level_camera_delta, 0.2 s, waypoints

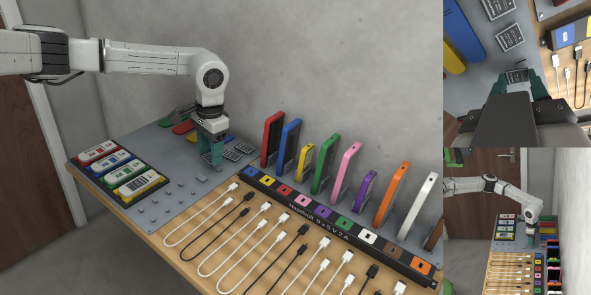R -20 498 673, 1 100 -1, 60 -1 -80, 49. Base. Camera 544, 1 58 82, 100 -2 0

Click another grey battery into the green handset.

R471495494499519499496 B500500500
